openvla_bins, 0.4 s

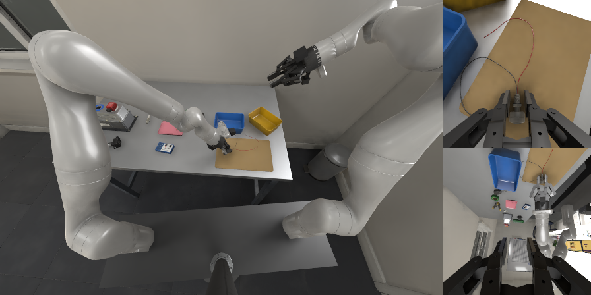R 209 -268 579, -82 32 47, 7 88 -48, 34. L 33 1 785, 48 32 81, 34 78 -52, 24. Camera 693, 0 -55 -83

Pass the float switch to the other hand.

128 128 128 128 128 128 101 129 130 131 128 128 128 0
